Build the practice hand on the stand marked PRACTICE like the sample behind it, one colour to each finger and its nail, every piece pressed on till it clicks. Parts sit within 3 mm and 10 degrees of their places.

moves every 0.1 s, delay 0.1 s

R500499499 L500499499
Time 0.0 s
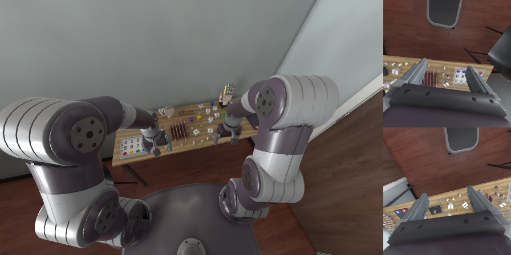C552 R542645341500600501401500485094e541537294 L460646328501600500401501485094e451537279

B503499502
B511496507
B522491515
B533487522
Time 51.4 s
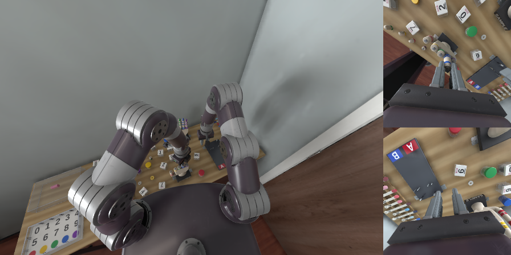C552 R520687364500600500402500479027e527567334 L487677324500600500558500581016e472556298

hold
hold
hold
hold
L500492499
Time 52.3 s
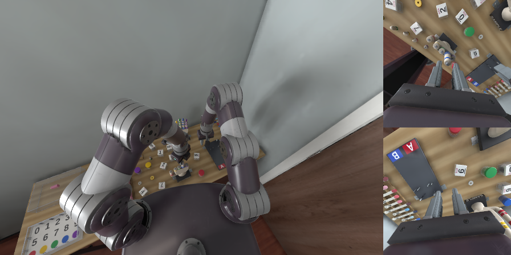C552 R520687364500600500402500479027e526567334 L485664323500600500558500581026e466547289

L466450497
L452466499500495501500
L442485502500489501500
L437504505499484501500
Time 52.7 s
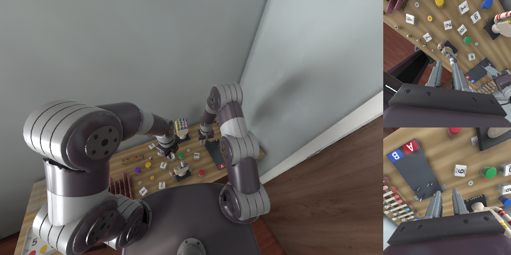C552 R520687364500600500402500479027e527567335 L471649324501600501555499584026e457540280

L438518507499480501500
L442530509499478501500
L446536512500477501500
R500499499 L451542514500477501500
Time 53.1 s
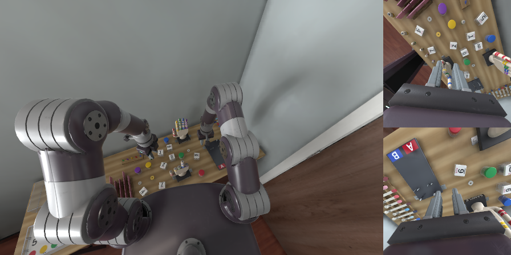C552 R520687364500600500402500479027e527567335 L444660328501600499525500597026e445544289

L454546516501477502500
L458550516501477502500
L462553516501477502500
L466554514501478501500
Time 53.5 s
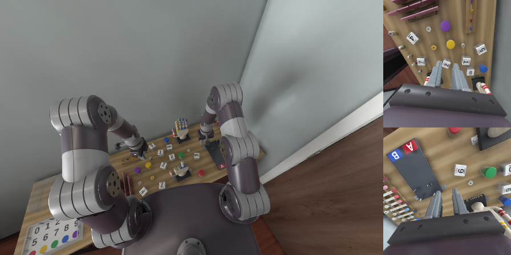C552 R520687364500600500402500479027e527567334 L427681335501600499492501600026e434559306

L468552510501480501500
L473541502501485501500
L480527495501490501500
L488514494501495501500
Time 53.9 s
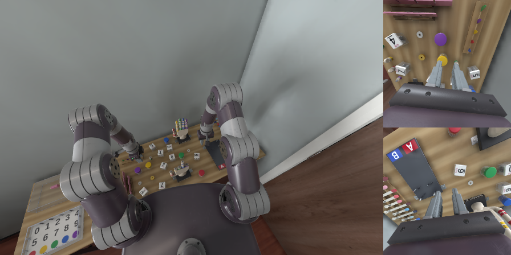C552 R520687364500600500402500479027e527567334 L416698337501600499471501596026e425574314

hold
hold
hold
hold
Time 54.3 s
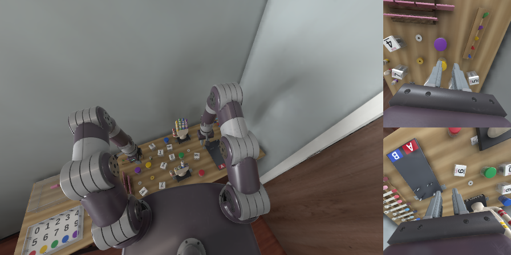C552 R520687364500600500402500479027e527567334 L414699336500600500469500595026e423575314

hold
B498501506
B495503518
B490505533
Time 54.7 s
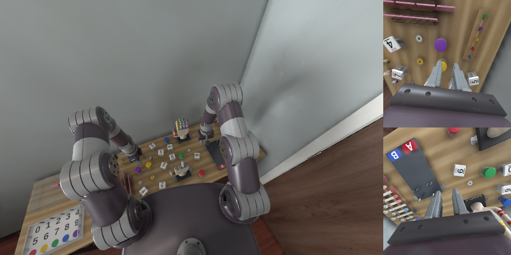C552 R520687364500600500402500479027e526567334 L414699336500600500469500595026e423575313

B486506546
B482508558
B479509567
B477510574
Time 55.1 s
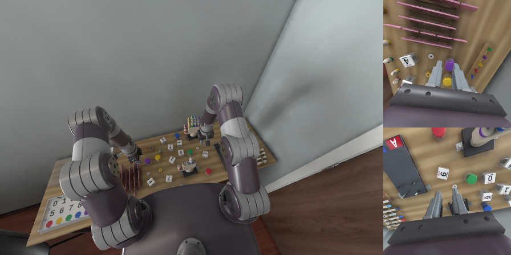C552 R520687364500600500402500479027e529567334 L414699336500600500469500595026e425575316

B477510576
B477510575
B478510571
B481509564
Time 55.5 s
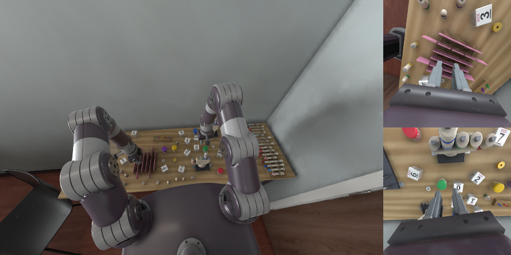C552 R520687364500600500402500479027e527567334 L414699336500600500469500595026e424575314

B484507554
B488505541
B492504526
B497502511
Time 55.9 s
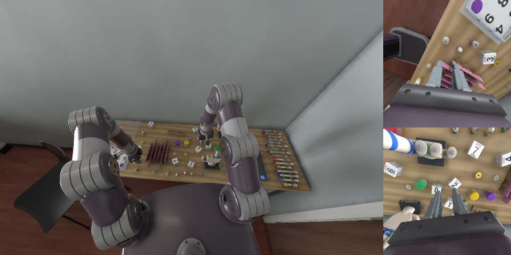C552 R520687364500600500402500479027e528568335 L415699337500600500469500595026e425575316

hold
hold
hold
hold
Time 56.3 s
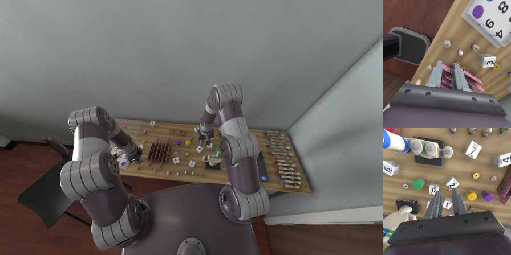C552 R520687364500600500402500479027e527567334 L414699336500600500469500595026e423575314

hold
hold
hold
hold
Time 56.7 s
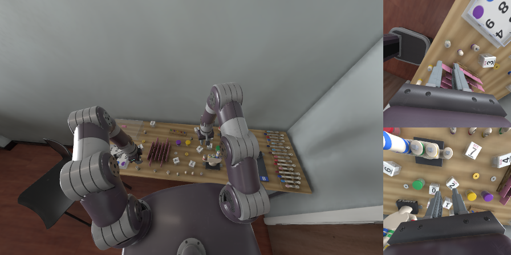C552 R520687364500600500402500479027e527567334 L414699336500600500469500595026e423575314

R493502494500501500500 L497505498500498500500
R483505487500503500500 L492511496500496500500
R470510479500507500500 L486519492500494500500
R459513472500510500500 L482524490500492500500
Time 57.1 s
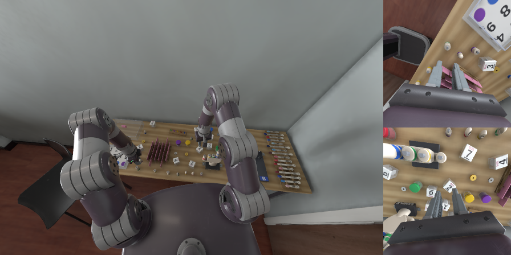C552 R513689360500600500401500483027e521568333 L411704335500600500465500594026e420579315

R452516467500513500500 L484522491500492500500
R450518465500514500500 L488516494500495501500
R450519465500515500500 L495507497501498501500
R450519465500515501500 L499501499
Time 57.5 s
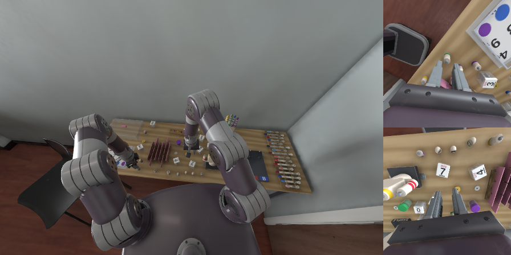C552 R496696348501600500400501500027e509572330 L406711333500600499458500591026e416585315

R450519465500515501500
R450519466501515501500 L501499499500500500500
R451519466500514501500 L501499499
R454517468500512501500
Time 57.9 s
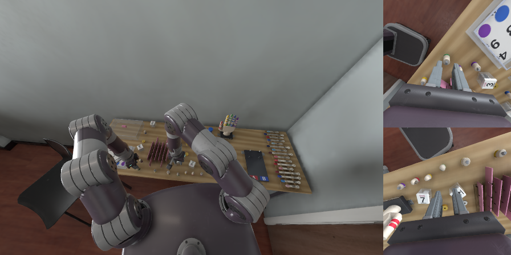C552 R472705332501600500403501524027e487582319 L406711333500600500457500590026e415586315

R464512475500509501500
R476507483500506501500
R488503491
hold
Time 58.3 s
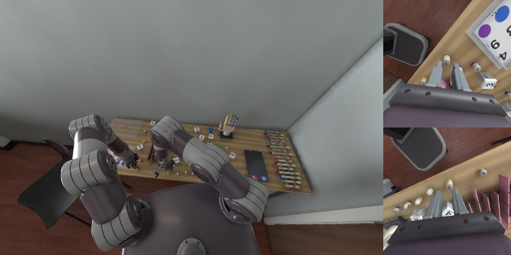C552 R460709325501600500406501533027e480586312 L406711333500600500457500590026e416585316

hold
hold
hold
hold
R502499500 L502498499
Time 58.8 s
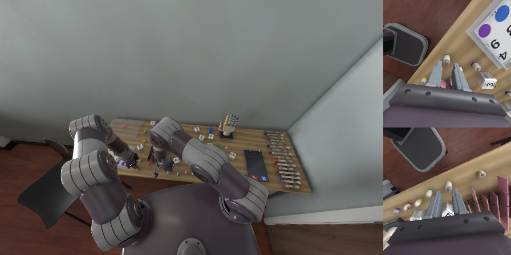C552 R460709325500600500406500533027e479586312 L406711333500600500457500590026e416585315

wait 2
R501499499
hold
R501500499 L501500499
R499506499500502500500 L500507498500502500500
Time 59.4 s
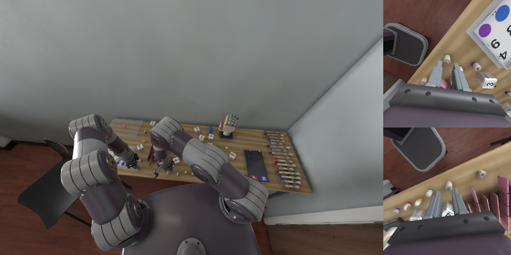C552 R460709325500600500406500533027e480586312 L407711332500600500457500590026e416585315

R497514499500504500500 L500514498500503500500
R497521499 L500521498
R499524499 L500523499500501500500
R501521499 L501520499
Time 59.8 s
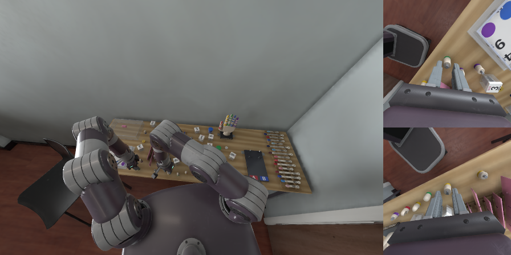C552 R459715325501600500407501536027e477594313 L406718332500600500460500592026e414593317

R502515499 L501514500
R502508499 L501507500
L501502499
R501500499
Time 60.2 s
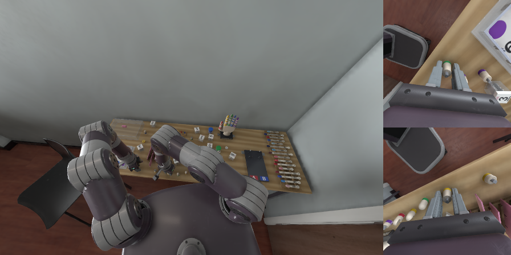C552 R459721325500600500407500536027e477598313 L406724332500600500460500592026e414597318

hold
R501499499500501500473 L501499500500500501474
hold
hold
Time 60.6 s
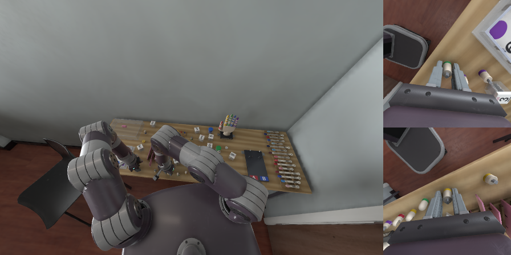C552 R459721325500600500407500537019e477598313 L406724332500600500460500592018e414597318

hold
hold
hold
R501489500
R501477500
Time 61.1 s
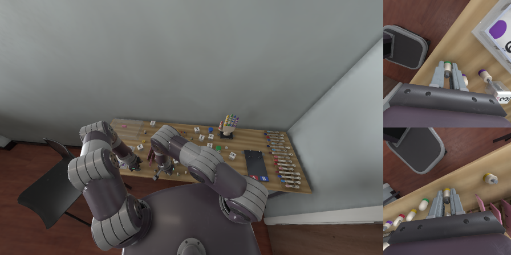C552 R459720325500600500407500537018e477597313 L406724332500600500460500592018e414597318

R502460500
R504448500500499500500
R510440502500494500500
R517439504500487499500
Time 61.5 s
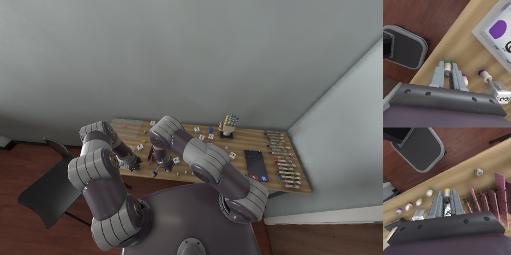C552 R461700325499600501406499534018e482579311 L406724332500600500460500592018e414597318

R525441505499477499500
R531446506499469499500
R537453507499463499500
R542459508500461499500
